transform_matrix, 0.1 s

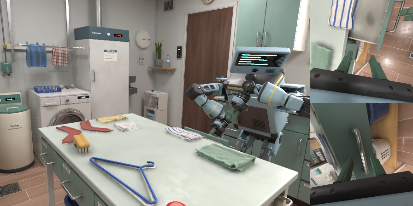R 429 -88 776, 87 0 -50, -50 0 -87, 45. L 515 98 971, 42 -21 -88, -90 0 -43, 45. Base. Camera 1668 761 1300, -64 -74 -20, -76 65 3
right matrix: 0.002 -0.502 0.865 0.429 -1.000 -0.004 0.000 -0.088 0.004 -0.865 -0.502 0.776; gripper: 0.045
left matrix: -0.093 -0.903 0.419 0.515 -0.977 0.001 -0.214 0.098 0.193 -0.429 -0.882 0.971; gripper: 0.045
base: 0.000 0.000 0.000

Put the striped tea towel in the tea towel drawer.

right matrix: 0.002 -0.557 0.830 0.427 -1.000 -0.005 -0.001 -0.092 0.005 -0.830 -0.557 0.797
left matrix: -0.099 -0.888 0.449 0.517 -0.977 0.001 -0.214 0.096 0.189 -0.460 -0.867 0.970
